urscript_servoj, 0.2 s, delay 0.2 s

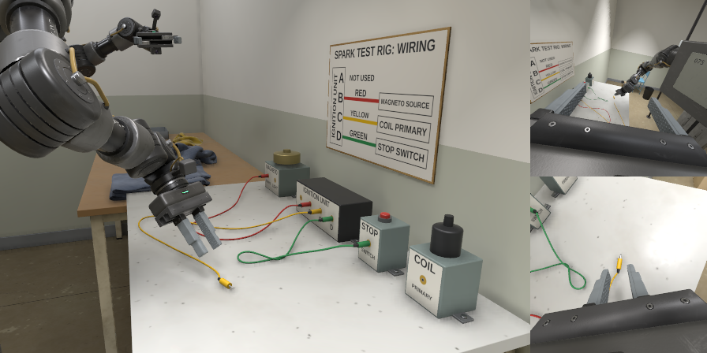R joints -37 58 -11 130 -5 -93 -55, 233 -531 75, 16 -62 -77, -97 -26 0, 31. L joints 69 35 -48 96 -55 46 -120, 494 58 494, -33 -94 -9, -94 34 -5, 110. Torso joints 898. Base. Camera -163 -1102 383, 67 70 -25, 72 -69 0
servoj([-0.6415, 1.0200, -0.1988, 2.2606, -0.0936, -1.6149, -0.9514]) # right
rq_move(184) # right
servoj([1.1992, 0.6094, -0.8362, 1.6818, -0.9578, 0.8093, -2.0905]) # left
rq_move(0) # left
set_torso([0.898])
set_base([0.000, 0.000, 0.0000])

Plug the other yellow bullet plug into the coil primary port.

servoj([-0.5175, 1.1057, -0.3831, 2.0839, -0.1685, -1.4546, -0.7805]) # right
servoj([1.1997, 0.6093, -0.8368, 1.6804, -0.9581, 0.8102, -2.0915]) # left
set_base([0.000, 0.000, -0.0003])
